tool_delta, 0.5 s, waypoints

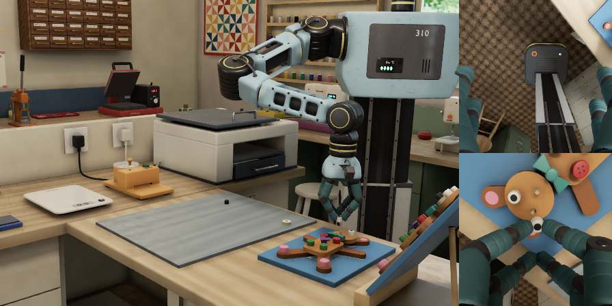R 256 381 1181, 0 100 1, -100 0 -1, 7, tips 18 -10 131, 19 13 131, -19 7 130, -19 -5 130. L 568 55 1172, 0 100 0, -100 0 3, 112, tips 19 66 131, 19 -66 131, -19 -66 131, -19 66 131. Base. Camera 455, 0 21 98, 100 -2 0

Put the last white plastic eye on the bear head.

R500495505501500499493t500507497i500487495m500490496r500509495 L500501500 B500500500
